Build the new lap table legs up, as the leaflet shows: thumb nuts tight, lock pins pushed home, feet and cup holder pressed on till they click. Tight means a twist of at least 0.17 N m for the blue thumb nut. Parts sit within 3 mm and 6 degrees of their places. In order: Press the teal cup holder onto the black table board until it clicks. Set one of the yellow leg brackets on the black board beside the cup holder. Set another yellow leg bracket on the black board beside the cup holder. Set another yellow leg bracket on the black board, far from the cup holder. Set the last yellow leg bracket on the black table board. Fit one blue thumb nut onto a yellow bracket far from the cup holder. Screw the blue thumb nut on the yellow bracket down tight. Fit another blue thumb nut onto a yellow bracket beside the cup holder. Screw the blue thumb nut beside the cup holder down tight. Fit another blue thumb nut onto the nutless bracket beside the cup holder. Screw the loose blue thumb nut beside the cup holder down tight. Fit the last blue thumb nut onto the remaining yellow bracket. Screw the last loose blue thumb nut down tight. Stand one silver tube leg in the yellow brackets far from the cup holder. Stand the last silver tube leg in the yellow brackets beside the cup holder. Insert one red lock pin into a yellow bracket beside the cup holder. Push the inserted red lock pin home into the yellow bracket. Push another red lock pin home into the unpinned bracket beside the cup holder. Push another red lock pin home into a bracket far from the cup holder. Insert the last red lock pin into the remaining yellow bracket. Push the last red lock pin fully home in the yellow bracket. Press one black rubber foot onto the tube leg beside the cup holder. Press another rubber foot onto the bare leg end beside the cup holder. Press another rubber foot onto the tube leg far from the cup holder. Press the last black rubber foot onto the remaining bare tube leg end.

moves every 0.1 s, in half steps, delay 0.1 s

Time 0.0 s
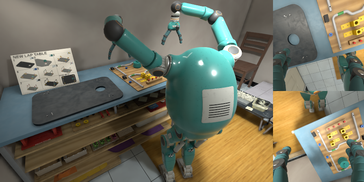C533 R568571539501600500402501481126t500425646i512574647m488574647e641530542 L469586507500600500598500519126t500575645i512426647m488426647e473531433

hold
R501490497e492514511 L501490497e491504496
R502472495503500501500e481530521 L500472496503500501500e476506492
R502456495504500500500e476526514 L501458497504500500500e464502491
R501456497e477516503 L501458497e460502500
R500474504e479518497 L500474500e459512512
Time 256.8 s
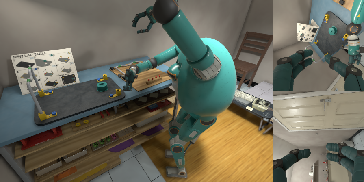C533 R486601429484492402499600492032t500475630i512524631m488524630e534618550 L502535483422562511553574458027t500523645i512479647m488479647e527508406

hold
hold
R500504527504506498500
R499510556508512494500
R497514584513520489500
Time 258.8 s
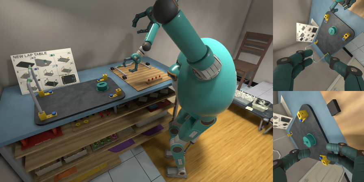C533 R479621530436575483577563490032t500475630i512524631m488524630e554531586 L502535483422561511553574458027t500523645i512479647m488479647e527508406

R485524610503546461500e510508511
R486520612499546462500e510526524
R490526614497544462500e506544530 Le496504500
R488524615495544462500e499540521
R487520614495542467500e489526505
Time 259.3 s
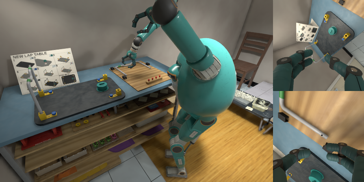C533 R476627562464593503582534454032t500475630i512524631m488524630e556538592 L502534483422561511552574458027t500523645i512479647m488479647e527508406

R489528613493540468500e479528499
R488526615492538470500e475536499
R487522618491536473500e470538495
R489526613490532476500e466546490
R490526606492528479500e460556486
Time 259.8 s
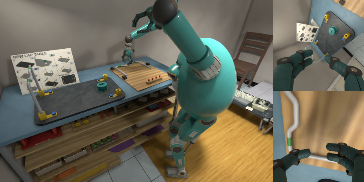C533 R474635593492600503567507426032t500475630i512524631m488524630e549548591 L502535483422562511553574458027t500523645i512479647m488479647e526509406

R492528587496522487500e464556486
R494530563498514492500e471550486
R495516536498508496500
hold
R499500503
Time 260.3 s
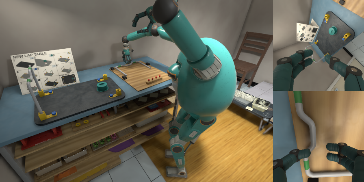C533 R473640607500600499558499419032t500475630i512524631m488524630e542559588 L501535483422561511553574458027t500523645i512479647m488479647e526508406

hold
R501502502
R506510513503500501500
R513518527503502501500
R514524529
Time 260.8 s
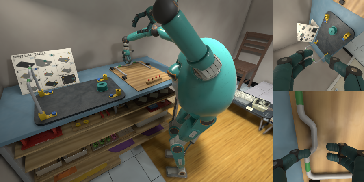C533 R475642610500600501558500418032t500475630i512524631m488524630e543560589 L501535483422562511553574458027t500523645i512479647m488479647e526508406

R512528523
R507530514503500501500
R503530505
R500520500
hold
